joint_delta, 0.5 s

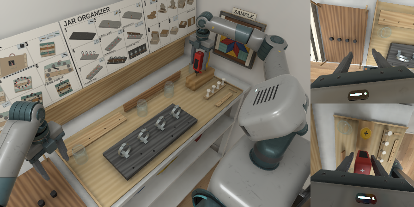R joints 104 61 -95 78 -85 98 -72, 631 -536 157, 0 -1 -100, -100 1 0, 68. L joints 101 58 -85 106 100 -102 64, 564 355 185, 0 0 -100, 26 -97 0, 77. Torso joints 617. Base. Camera 13 413 887, 52 -51 -68, -70 -71 0

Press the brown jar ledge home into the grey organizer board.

R561474510457514571486500 L500500500500500500500500 B500500500
